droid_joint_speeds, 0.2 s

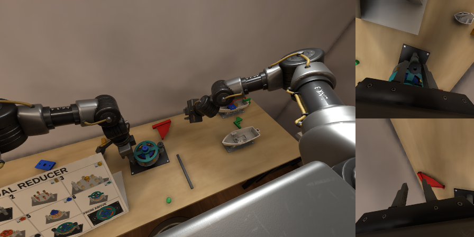R joints 90 45 -120 110 -29 -37 55, 601 -257 154, 62 16 -77, -78 16 -60, 37. L joints 86 9 -109 91 -71 -4 88, 495 71 107, 0 0 -100, 100 9 0, 36. Torso joints 820. Base. Camera 124 -28 713, 62 -23 -75, -35 -94 0

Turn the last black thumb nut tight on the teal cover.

[0.00, 0.00, 0.00, 0.00, 0.00, 0.00, 0.00, 0.67, 0.14, -0.05, -0.23, 0.03, 0.20, 0.13, -1.88, 1.00, 0.000, 0.000, 0.000, 0.00]
